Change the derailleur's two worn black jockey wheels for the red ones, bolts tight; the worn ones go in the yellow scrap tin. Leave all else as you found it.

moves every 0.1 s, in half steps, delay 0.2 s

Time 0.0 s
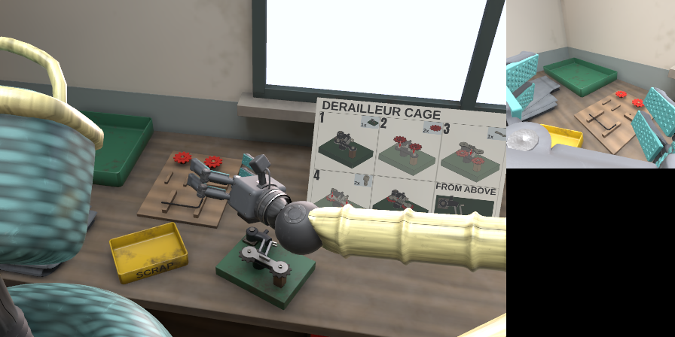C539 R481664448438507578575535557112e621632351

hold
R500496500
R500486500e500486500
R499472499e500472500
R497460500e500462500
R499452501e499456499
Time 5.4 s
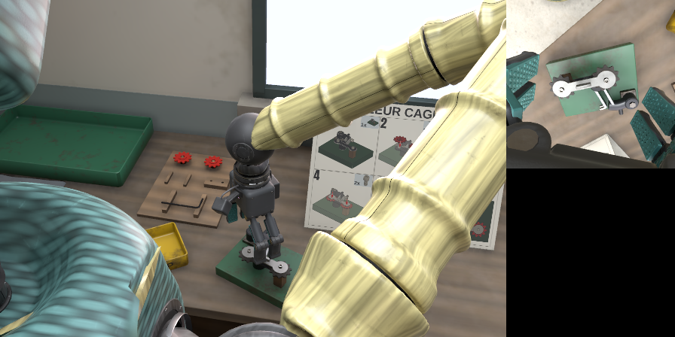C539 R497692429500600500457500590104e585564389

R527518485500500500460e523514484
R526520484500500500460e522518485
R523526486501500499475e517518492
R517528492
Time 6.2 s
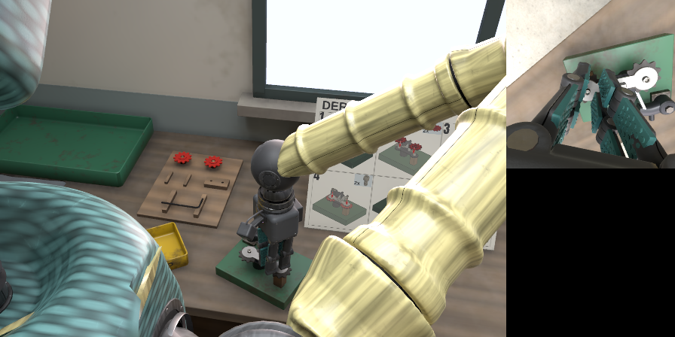C539 R507703425500600500457500590014e593570385

hold
R500498500
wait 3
R500502500
R500504500
R499504501
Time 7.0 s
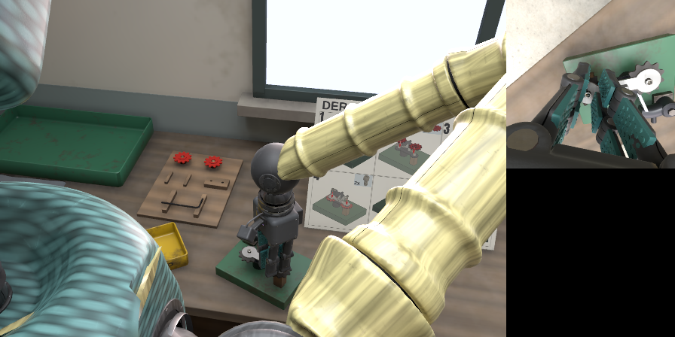C539 R507703425500600500457500590014e592571386

R499504501
R499504499
R499504499
R500504500
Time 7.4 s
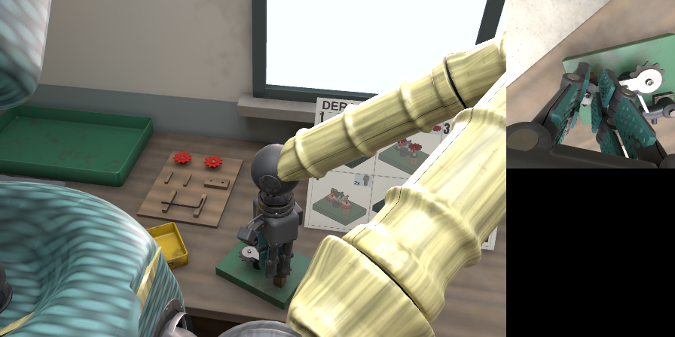C539 R507704425500600500457500590014e592571386

R500504500
R500500500
hold
hold
hold
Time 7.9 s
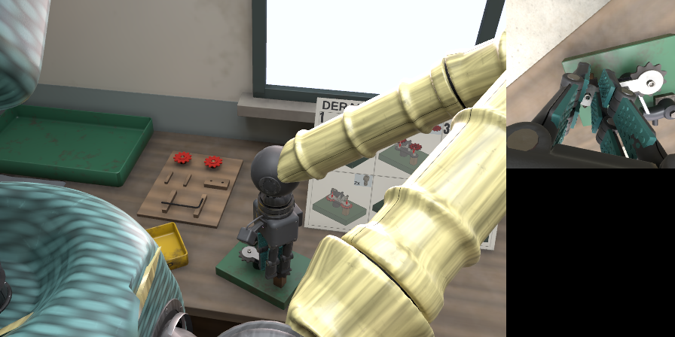C539 R507705425500600501457500590014e592571386

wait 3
R499500499500500500493
R499500499500500500493
R500500500500500500489
hold
hold
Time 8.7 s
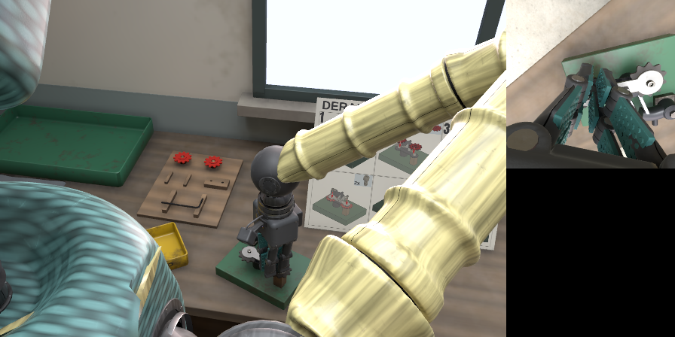C539 R507705425500600501457500590008e592571386

hold
R500500500500496500500
R502500496500466500500
R504500493500434500500e502500496
R507500493499416499500e507502493
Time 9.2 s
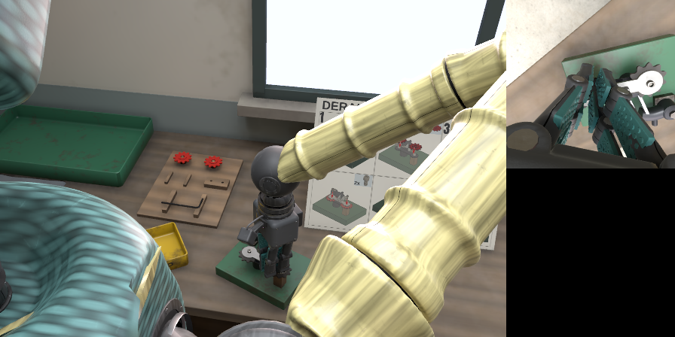C539 R507705425500600501456500590007e592571386

R509500492497408500500e506500492
R510500493497404500500e506498492
R510500496500404500500e504498493
R511502497500404500500e504498493
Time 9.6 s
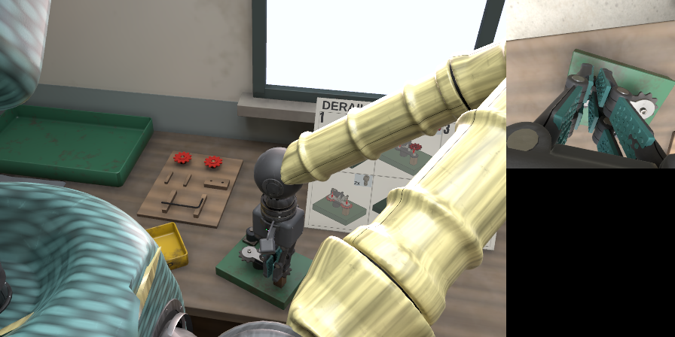C539 R509705423500600500413500549007e593571385

R511502500500402500500e503498494
R511502503500402497500e503500497
R510502505500404497500e501498499
R508502506500404500500e500498497
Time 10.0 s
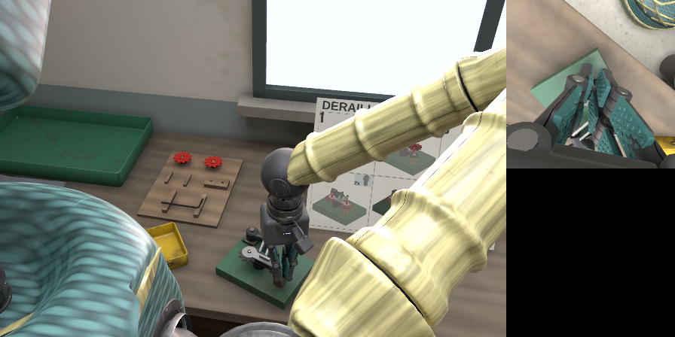C539 R511705423499600500403499477007e595571382

R507502507500404500500e500498500
R505502509500404500500e497498503
R504502510501404499500e497500503
R503502511501402499500e498502504
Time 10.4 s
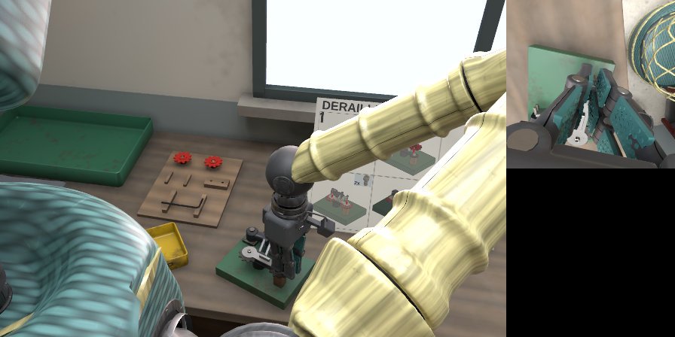C539 R513705424499600500437500423007e595570382

R500502511501402499500e496502507
R497502511500402500500e494502508
R495502510500400500500e494502508
R493502510501400499500e495502510
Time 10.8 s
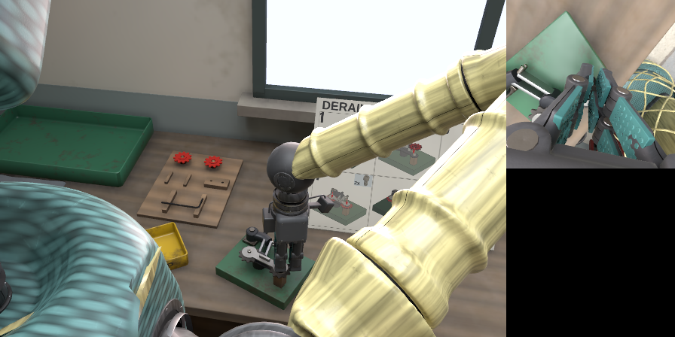C539 R514705427500600500515500401007e595571382

R491502508503400500500e495502510
R490502507501400501500e494502508
R490502504500408500500e494502508
R491502503500422500500e496504507
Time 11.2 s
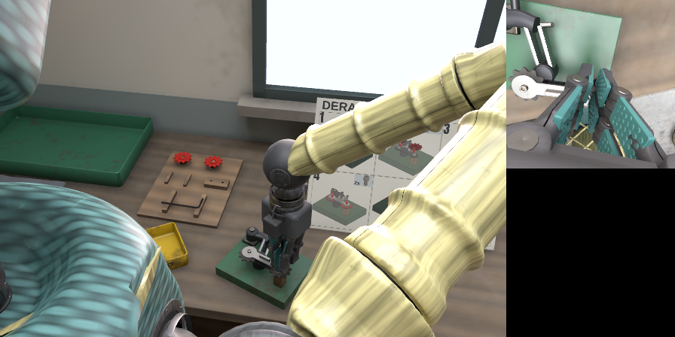C539 R513705429501600500573500432007e593571384

R496502501500454500500
R499502501500484500500
R500502500
hold
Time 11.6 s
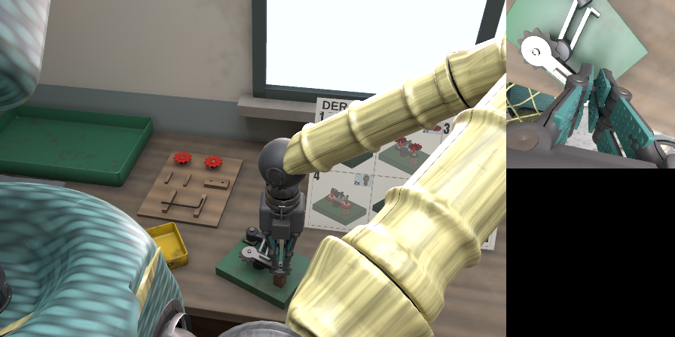C539 R511705430500600500600500491007e592571386

R500500500500500500500
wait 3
R500500500500500500500
hold
hold
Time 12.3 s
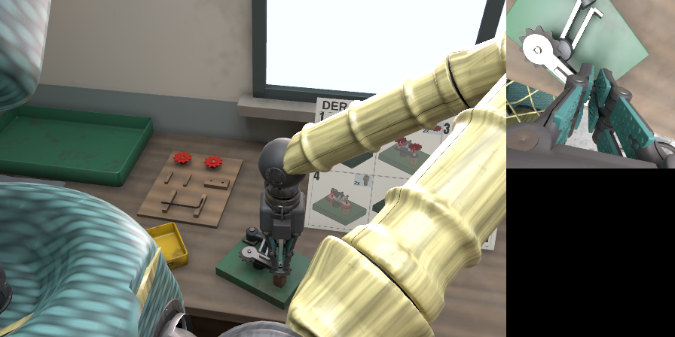C539 R511705430500600500600500493007e592571386

hold
R500500500500500500510
R500500500500500500507
hold
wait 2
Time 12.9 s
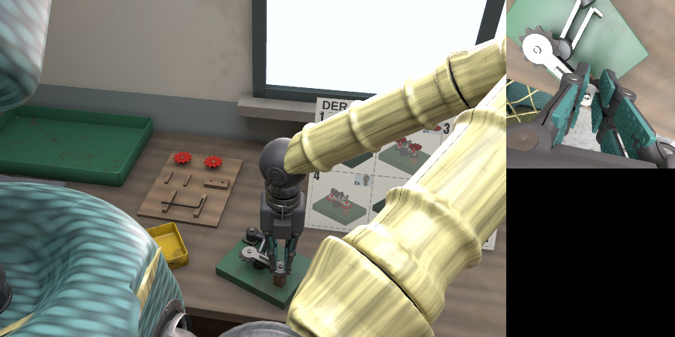C539 R511705430500600500600500493014e592571386

R500498500500522500500
R504498499501556499500e503498494
R509500497501582499500
R510500493500594500500e507498490
R509498492500598500500e507498490
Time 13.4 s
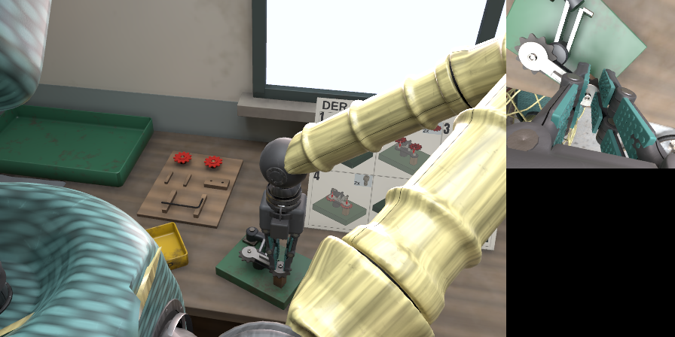C539 R511705430500600500596500473014e593571385

R507500490500600500500e506498492
R506500489500602500500e506500492
R503500489499600499500e503498494
R500500489499598499500e500496497
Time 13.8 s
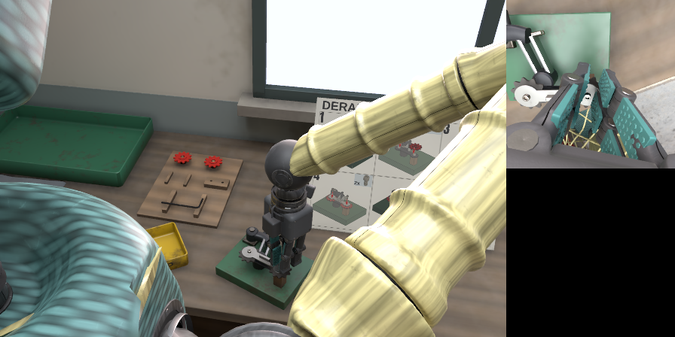C539 R513705428500600500552500415014e594570383

R497500489500596500500e500496497
R496498490501596499500e501498499
R495498489500596500500e497496500
R493500490500598500500e497498503
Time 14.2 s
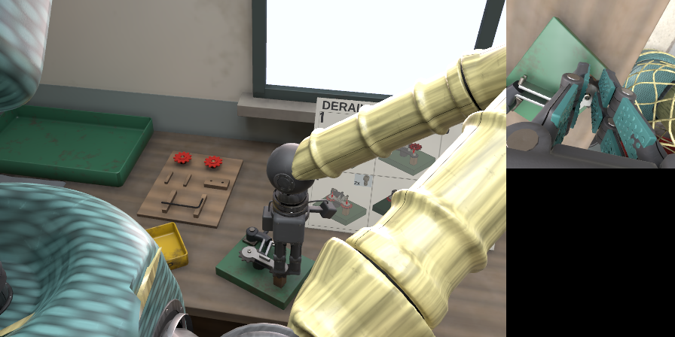C539 R514705425500600500479500402014e595570382

R490500493499598499500e497500506
R489500494500596500500e494500506
R489500497500596500500e494500506
R489498497500596500500e496500507
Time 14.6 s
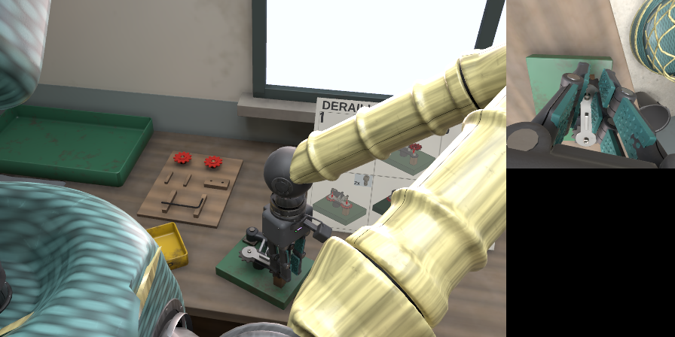C539 R513705424500600500424500435014e594569382

R489500500500596500500e494500508
R487500501500598500500e493502510
R489500503500598500500e493502510
R490500507500596500500e493502510
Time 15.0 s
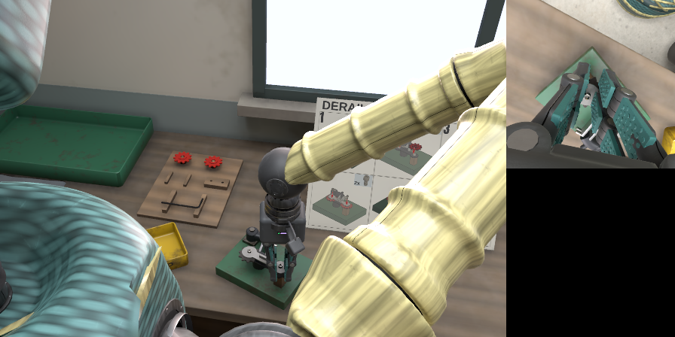C539 R510705423500600500400500503014e593569384

R491502508500592500500e494502508
R493502507500586500486e494502508
R496500504500560500500e497502506
R497500503500524500500
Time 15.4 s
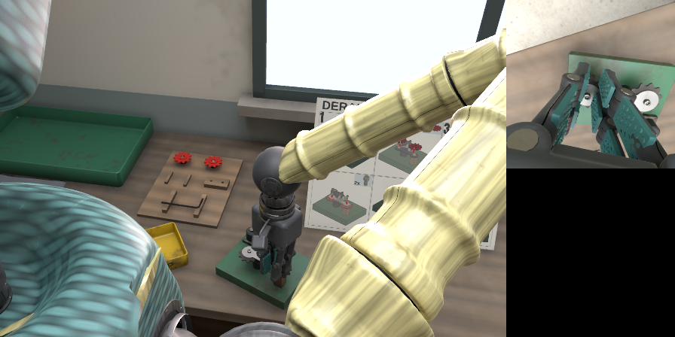C539 R508705424500600500435500576014e591570386

hold
hold
R500500497500480500500
R503500494500446500500e503498494
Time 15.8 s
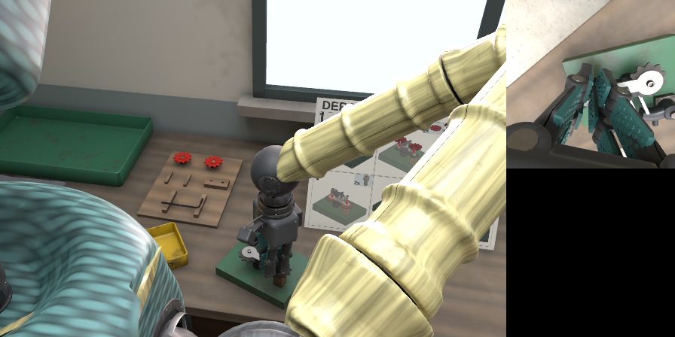C539 R507705425500600500457500590007e590570387

R504500493500420500500
R507500493499410501500e506502492
R509500495499406501500e512504489
R510500496500404500500e509502492
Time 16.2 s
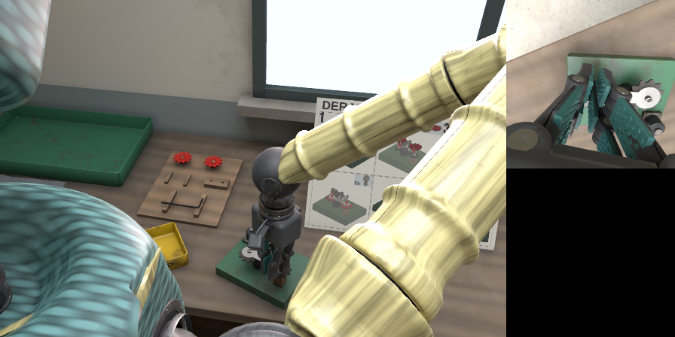C539 R508705424500600501434500575007e591569386

R511500497501402499500e504500493
R511500500501402499500e506500492
R511500503499404499500e503500494
R510500505499404499500e500498497
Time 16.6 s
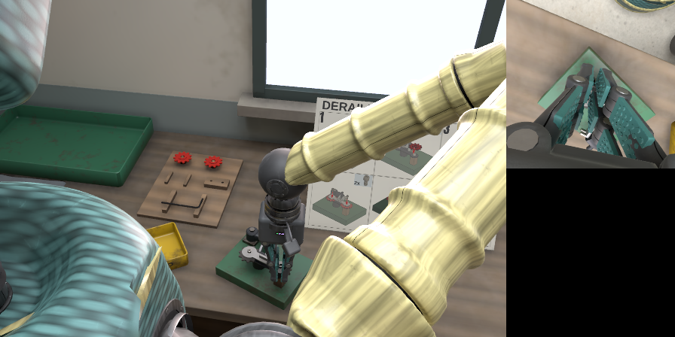C539 R510705423500600500400500503006e593570384

R508500506501404499500e500498497
R507500507501404499500e500498500
R505500509500402500500
R504500510500402500500e500500500
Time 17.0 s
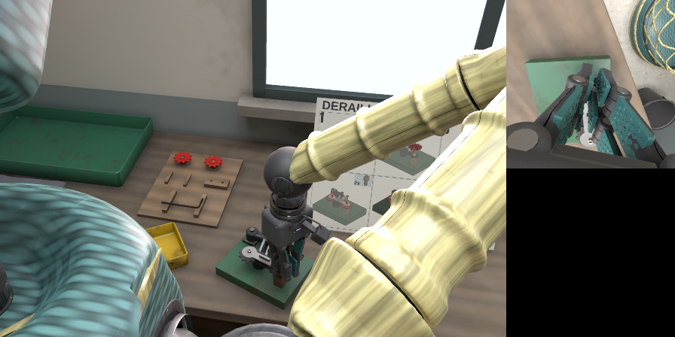C539 R513705424500600500424500435006e594570382

R503500511500404500500e501504501
R500500511501404501500e498504504
R497500511503402500500e497502506
R494500511503400500500e496504507
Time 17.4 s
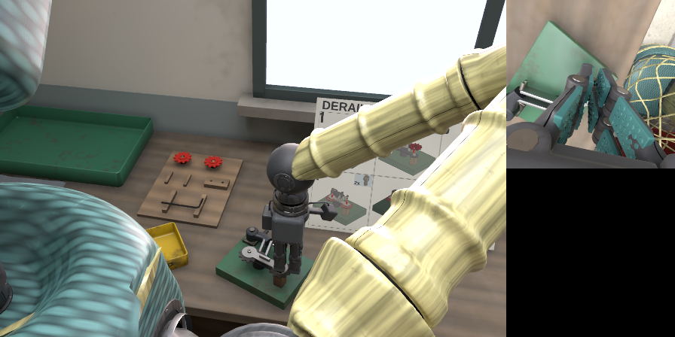C539 R514705426500600499480499402006e594570382

R493500510500400500500e496504507
R491502508500400500500e493502510
R490502507501400501500e496504507
R489502505501404501500e498506507
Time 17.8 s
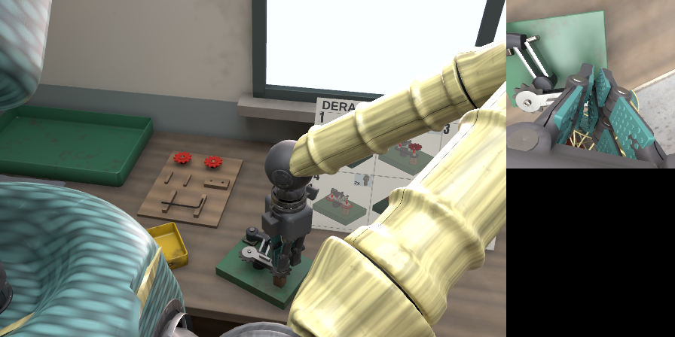C539 R513705428500600500553500415006e593570384

R490502504501414501500e498506507
R493502501500440500500e497502506
R497502500500474500500
hold
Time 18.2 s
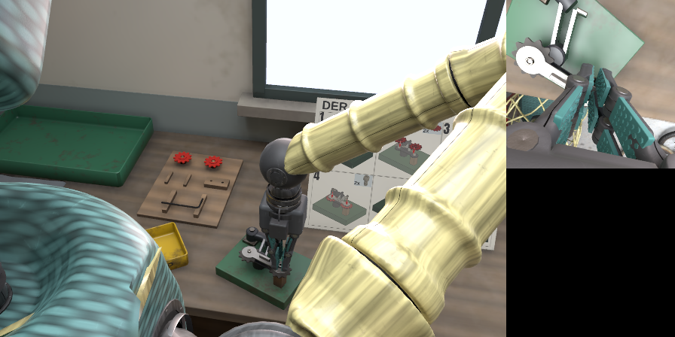C539 R511705430500600500598500481006e592570386

R500502500
R500500500500500500500
hold
hold
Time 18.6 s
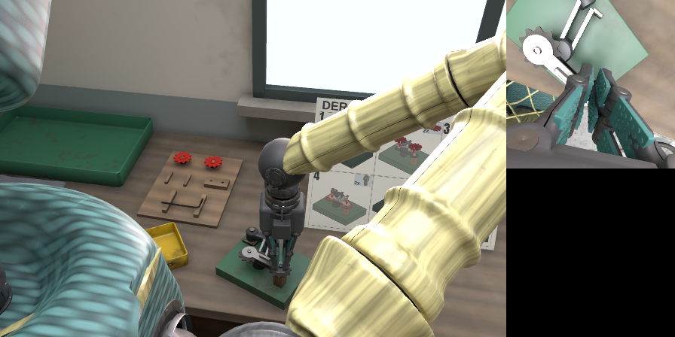C539 R511705430500600500600500492006e592571386

hold
hold
R500500500500500500510
R500500500500500500508
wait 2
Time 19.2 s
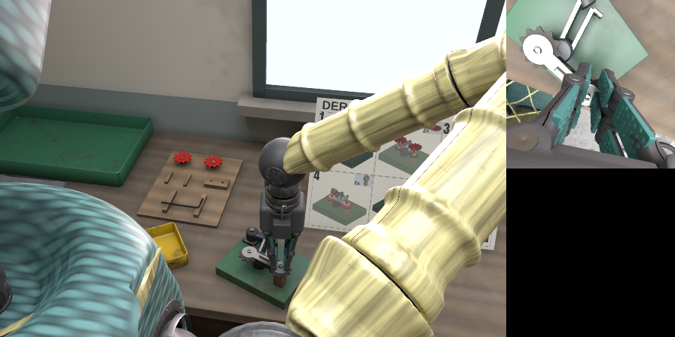C539 R511705430500600500600500493016e592571386

R500498500500516500500
R504498499500548500500e503498494
R509500497500576500500
R509500495500592500500e506498492
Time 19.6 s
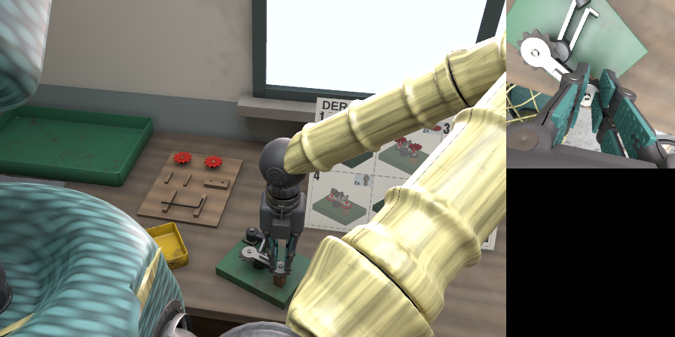C539 R511705430500600500598500482015e592570386

R507500493501598499500e509500492
R507500490500602500500e506498492
R506500489500602500500e502496493
R503500489499600499500e503498494
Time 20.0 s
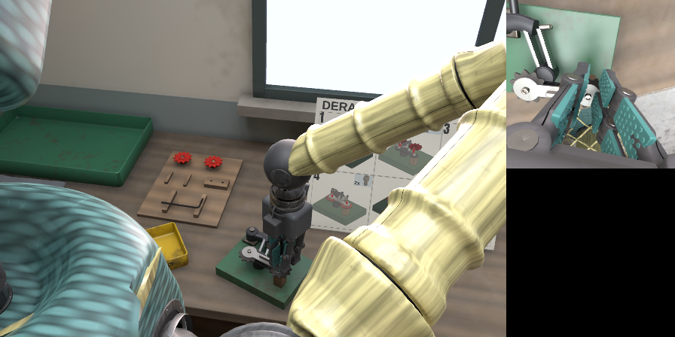C539 R513705429500600500563500423015e593570384

R500498489499598499500e502498496
R499498490500596500500e500496497
R497500489500596500500e499496499
R495500489500596500500e496498501
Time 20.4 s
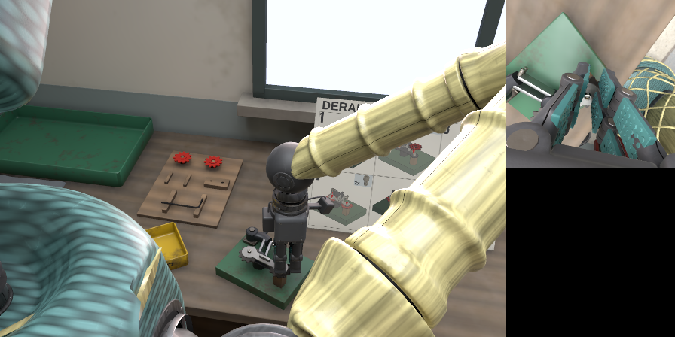C539 R514705426500600500492500400015e594569382

R493500490500596500500e494498503
R492500491499598499500e498502504
R490500493499598499500e497502506
R490500495500596500500e494498506
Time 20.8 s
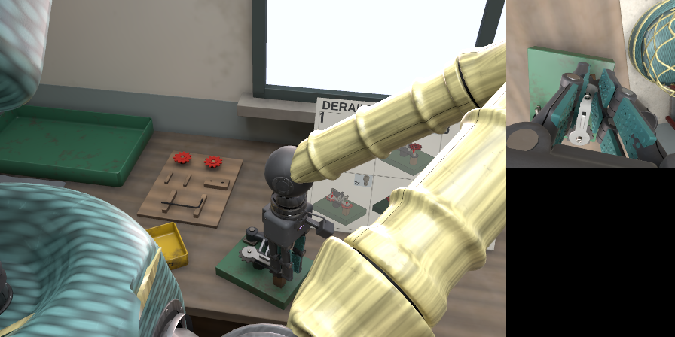C539 R513705424500600500434500425015e594569382

R487498498500596500500e493498507
R486498500500596500500e493500510
R487500501500598500500e493502510
R489500503500598500500e493502510
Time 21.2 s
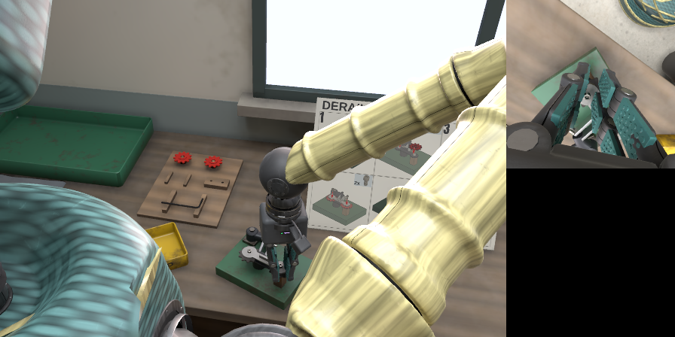C539 R510705423500600500400500500015e592569384

R490500504500596500500e490502510
R490500507500592500500e493500510
R493500507500586500500e491502508
R496500507500566500485e494502506
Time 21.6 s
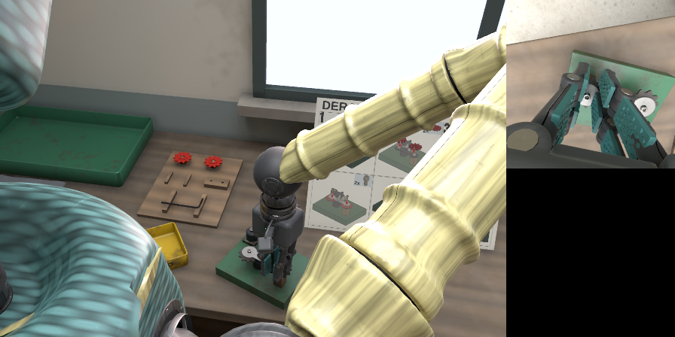C539 R508705424500600500420500560015e591568386

R497500503500534500500e501506501
hold
hold
R500500500500484500500
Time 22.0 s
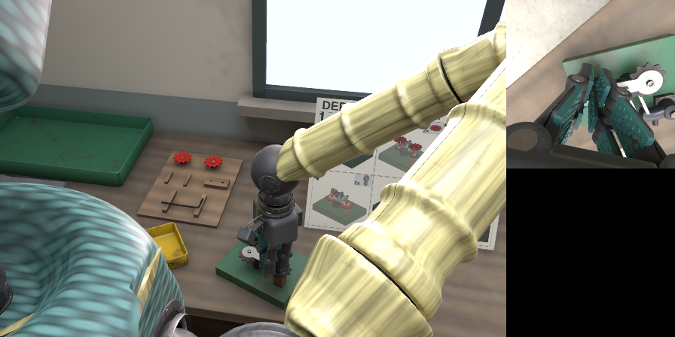C539 R507705425500600500458500591007e590569387

R502500496500452500500
R504500493500424500500e507502493
R507500493500410500500e510502490
R509500495500404500500e507500490
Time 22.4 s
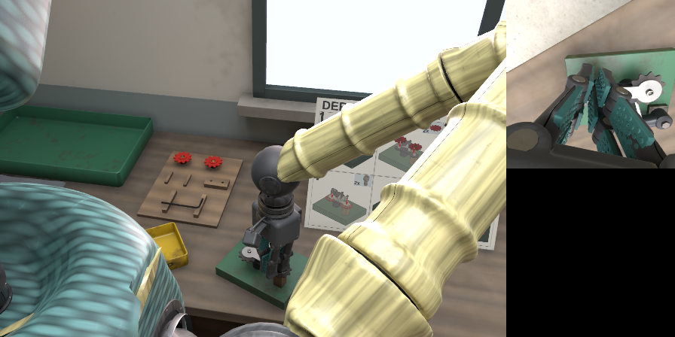C539 R508705424500600500437500578006e590568387

R510500496500402500500e506498492
R510500499500402500500e506498492
R510500502500402500500e504500493
R511500503500404500500e504500493
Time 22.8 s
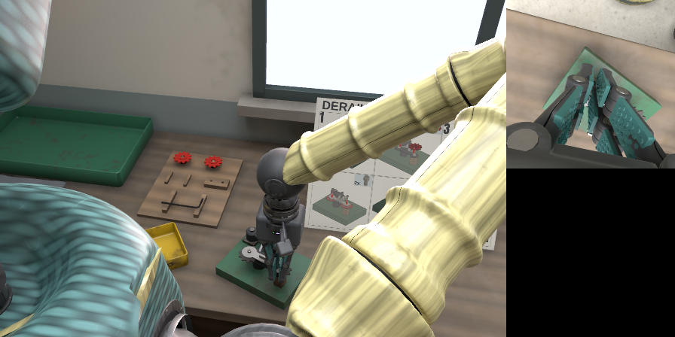C539 R509705423500600500403500525006e592569384

R510500505500404500500e502500496
R508500506501402499500e503500497
R507500507501402499500e501502499
R504500510500404500500e500502500
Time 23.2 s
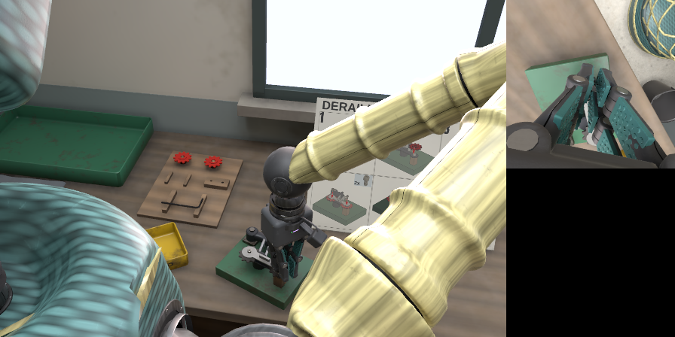C539 R512705423499600500412499453006e593569383

R503500511500404500500e499502501
R501500513501404499500e498502504
R500502511503404500500e498502504
R498502513501402501500e497502506
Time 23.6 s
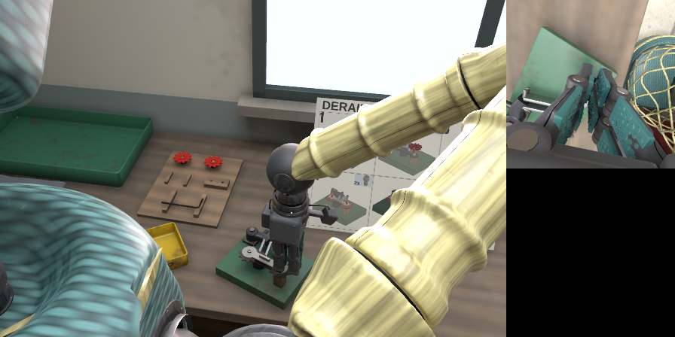C539 R514705425500600499476499403006e594569382

R495502513500400500500e498504507
R494502511500400500500e498504507
R491502511501400501500e496504507
R488502508501400501500e494502508
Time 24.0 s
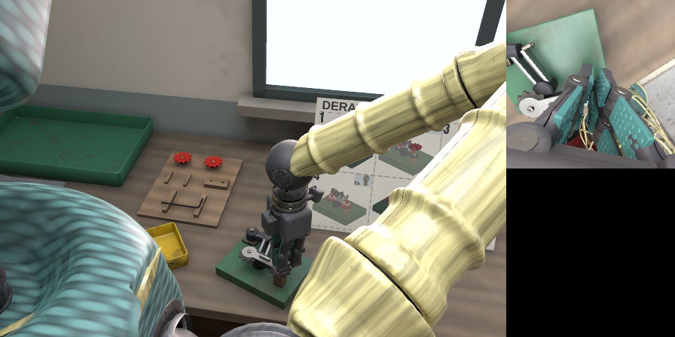C539 R513705428500600499550499413006e593570383

R489502505501404501500e495504510
R489502505501412501500e497504508
R491502503501432501500e498504504
R496502501501468501500e500504500
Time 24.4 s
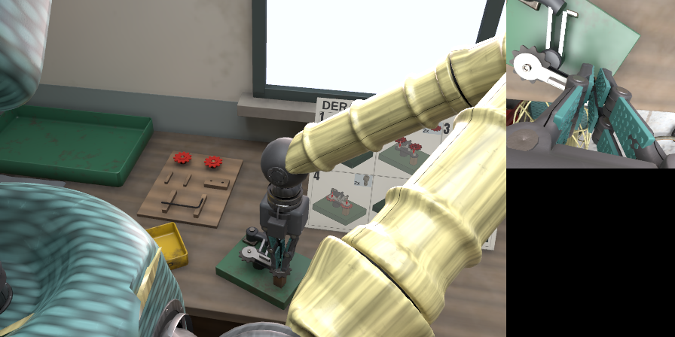C539 R511705430500600499595500470006e592570385

hold
hold
R499502501501500499500
hold
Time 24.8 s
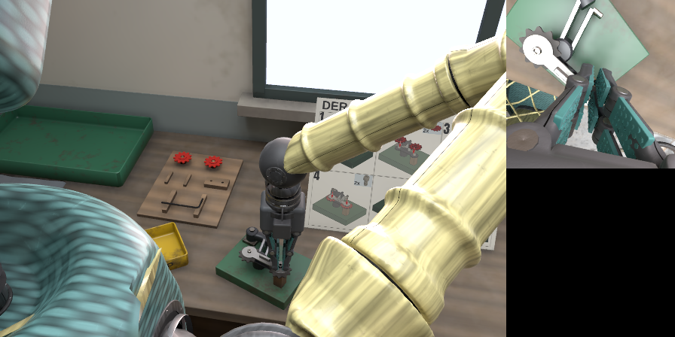C539 R511705430500600500600500492006e592570386

hold
R500500500500500500500
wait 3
R499500501500500500510
R499500501500500500508
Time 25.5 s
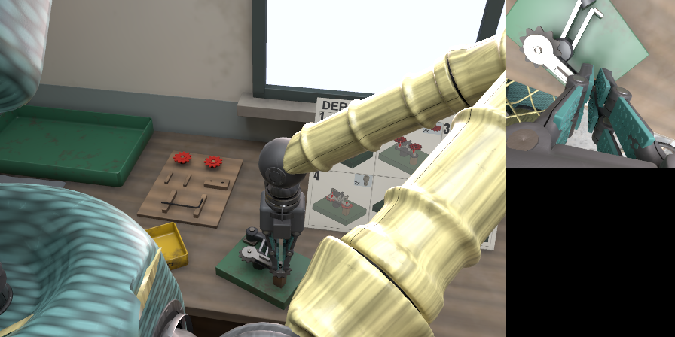C539 R511705430500600500600500493006e592570386

hold
hold
R501500499500512500500
R504500499500542500500
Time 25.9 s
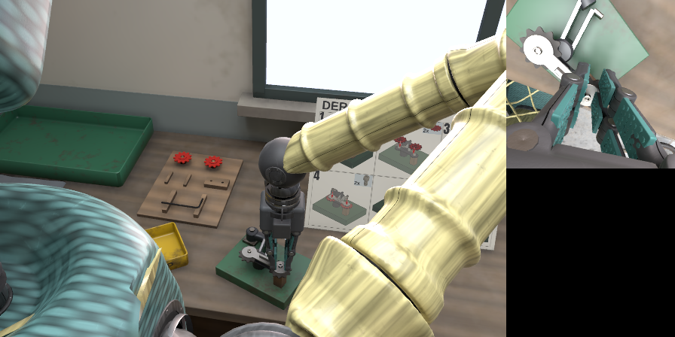C539 R511705430500600500600500493015e592570386

R506500497500570500500e503498494
R509500495501590499500e506500492
R510500493501598499500e507498490
R507500490500600500500e506496492
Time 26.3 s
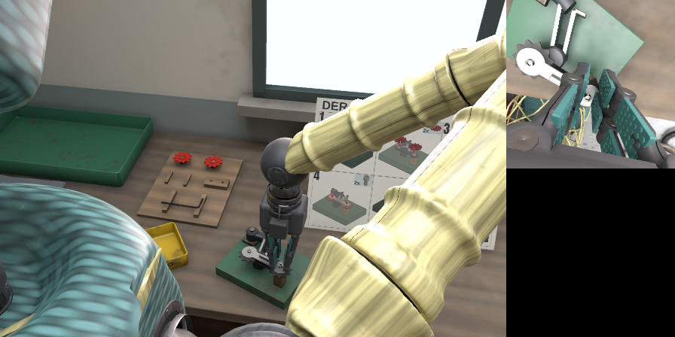C539 R511705430500600500593500464015e592570385

R506500489500602500500e504496493
R503498489500600500500e500496494
R502498490500598500500e499496496
R500500489500598500500e500496497
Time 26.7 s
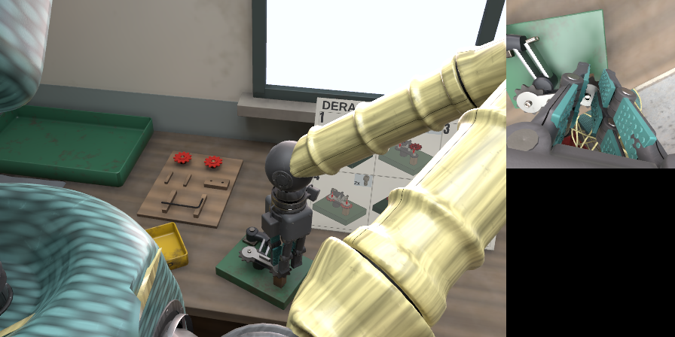C539 R513705428500600500542500409015e593569383

R497500489500596500500e497498500
R495500489499596499500e499498501
R493500490499598499500e499498501
R492500491500598500500e497498503
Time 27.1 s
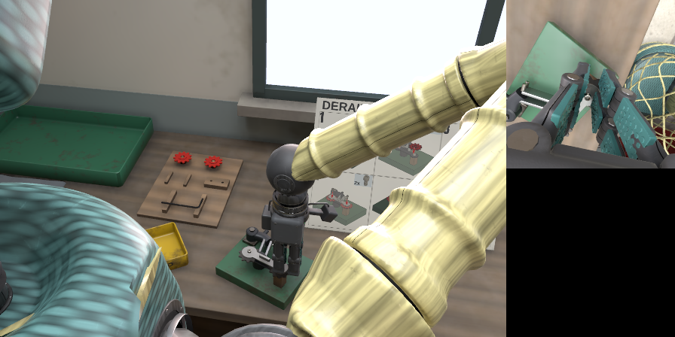C539 R514705425500600501469501405015e593568382

R490498493500596500500e496498504
R489498494500596500500e494498506
R489500497500596500500e493500507
R489500500500596500500e493500510
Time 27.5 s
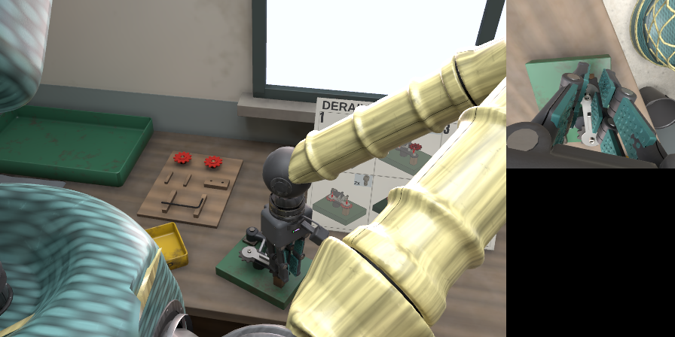C539 R512705423500600500417500444015e593568383

R487500501500598500500e493500510
R489500503500598500500e493500510
R489500505500596500500e493500510
R490498507500594500500e491500508
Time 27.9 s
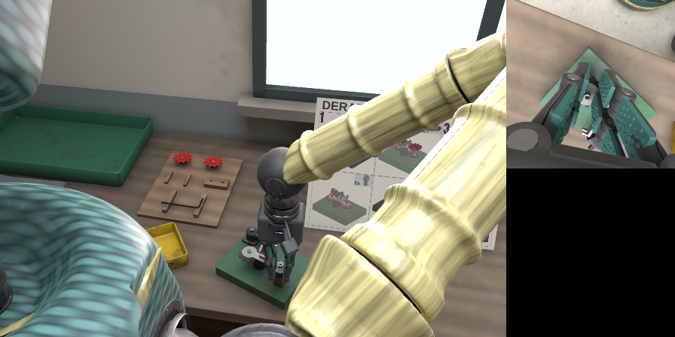C539 R509705423500600500403500524015e591568385

R493500507500588500500e493500507
R494500506500572500485e494500506
R496500504500540500500e500500503
R499500501
